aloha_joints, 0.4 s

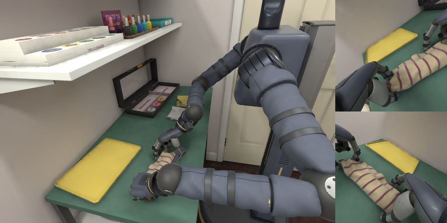R joints 51 -16 -93 84 13 -78 95, 366 285 477, -3 27 -96, 97 23 3, 74, tips 15 2 124, 24 91 126, 6 91 125, -10 40 66, -22 39 60. L joints -46 54 35 111 79 -45 -13, 365 464 478, 5 -18 -98, -99 10 -6, 28, tips 15 -25 124, 23 -68 125, 6 -69 126, -10 -40 66, -21 -39 60. Torso joints 686. Base. Camera 141 797 1021, 33 -80 -50, -94 -35 -6
[-0.798, 0.935, 0.603, 1.931, 1.386, -0.790, -0.230, 0.30, 0.015, -0.025, 0.124, 0.023, -0.068, 0.125, 0.006, -0.069, 0.126, -0.010, -0.040, 0.066, -0.021, -0.039, 0.060, 0.894, -0.278, -1.630, 1.469, 0.234, -1.363, 1.655, 0.77, 0.015, 0.002, 0.124, 0.024, 0.091, 0.126, 0.006, 0.091, 0.125, -0.010, 0.040, 0.066, -0.022, 0.039, 0.060, 0.686, 0.000, 0.000, 0.000]

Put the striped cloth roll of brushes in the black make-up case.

[-0.798, 0.935, 0.603, 1.931, 1.386, -0.790, -0.230, 0.08, 0.016, -0.039, 0.121, 0.022, -0.060, 0.123, 0.006, -0.060, 0.123, -0.010, -0.040, 0.064, -0.020, -0.039, 0.057, 0.894, -0.279, -1.630, 1.469, 0.234, -1.363, 1.655, 0.77, 0.015, 0.002, 0.125, 0.024, 0.091, 0.126, 0.006, 0.090, 0.125, -0.010, 0.040, 0.066, -0.021, 0.039, 0.060, 0.686, 0.000, 0.000, 0.000]
